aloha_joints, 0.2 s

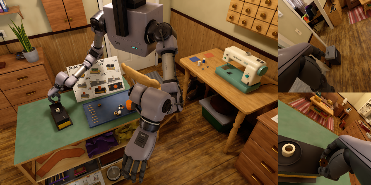R joints -17 31 92 -1 -52 60, 370 -519 96, 0 1 -100, 73 -69 -1, 18, tips 15 30 124, 22 64 125, 5 63 125, -12 43 56, -28 40 51. L joints 41 28 99 29 -102 5, 592 424 470, 0 0 -100, -100 0 0, 96, tips 15 12 123, 26 -105 124, 5 -106 125, -16 -106 122, -40 -102 103. Torso joints 735. Base. Camera 840 642 1050, -61 -46 -65, -57 82 -5
[0.709, 0.495, 1.733, 0.506, -1.776, 0.079, 1.00, 0.015, 0.012, 0.123, 0.026, -0.105, 0.124, 0.005, -0.106, 0.125, -0.016, -0.106, 0.122, -0.040, -0.102, 0.103, -0.297, 0.537, 1.612, -0.024, -0.900, 1.044, 0.19, 0.015, 0.030, 0.124, 0.022, 0.064, 0.125, 0.005, 0.063, 0.125, -0.012, 0.043, 0.056, -0.028, 0.040, 0.051, 0.735, 0.000, 0.000, 0.000]

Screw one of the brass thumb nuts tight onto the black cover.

[0.710, 0.494, 1.732, 0.505, -1.776, 0.078, 1.00, 0.015, 0.012, 0.123, 0.026, -0.105, 0.124, 0.005, -0.106, 0.125, -0.016, -0.106, 0.122, -0.040, -0.102, 0.103, -0.157, 0.409, 1.534, -0.238, -1.221, 1.421, 0.04, 0.018, 0.051, 0.117, 0.021, 0.052, 0.121, 0.005, 0.054, 0.121, -0.012, 0.043, 0.056, -0.027, 0.039, 0.052, 0.735, 0.000, 0.000, 0.000]
